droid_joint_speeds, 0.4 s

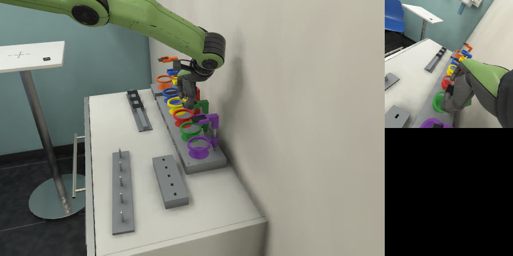R joints -56 81 33 72 74, 171 -692 155, -2 13 -99, 97 24 1, 22, tips 17 21 107, 17 73 108, 6 43 74, -10 40 66. Torso joints 867. Base. Camera -653 -664 602, 84 -5 -54, -7 -100 0

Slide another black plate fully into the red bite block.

[-0.01, 0.01, -0.02, 0.08, 0.01, 0.75, 0.000, 0.000, 0.000, 0.000, 0.000, 0.000, 0.000, 0.000, 0.000, 0.000, 0.000, 0.000, 0.000, 0.000, 0.000, 0.000]
